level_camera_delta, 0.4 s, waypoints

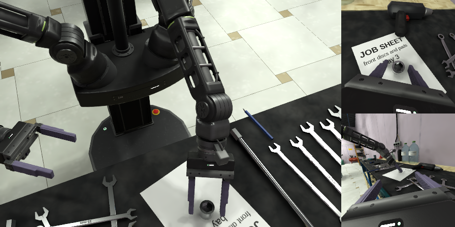R -289 682 402, 97 7 -24, -23 -17 -96, 110. L 78 768 291, -5 79 -61, -100 0 8, 66. Camera 796, -1 79 61, 100 2 0

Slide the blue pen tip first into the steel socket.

R500500500500500500500 L524462534506496502500
